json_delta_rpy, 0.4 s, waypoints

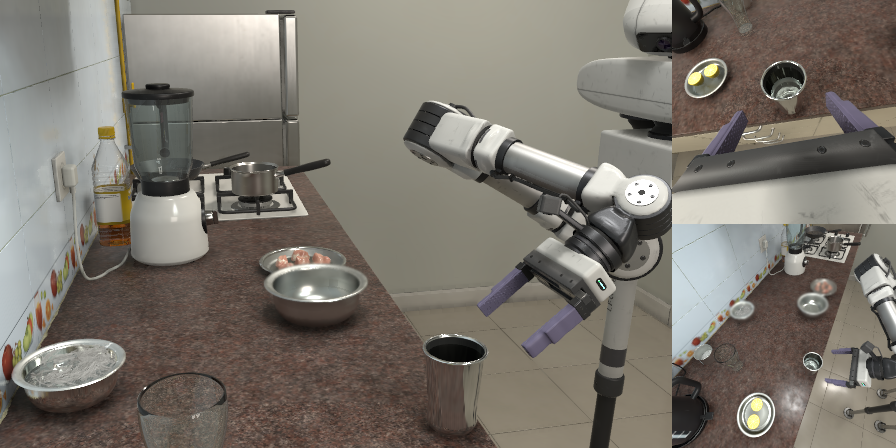R 554 242 135, 78 4 -62, 5 -100 0, 110. Camera 911 947 492, -18 -94 -28, -98 19 0

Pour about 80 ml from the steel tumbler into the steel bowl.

{"arm": {"position": {"x": 38.5, "y": 0.2, "z": -42.3}}}
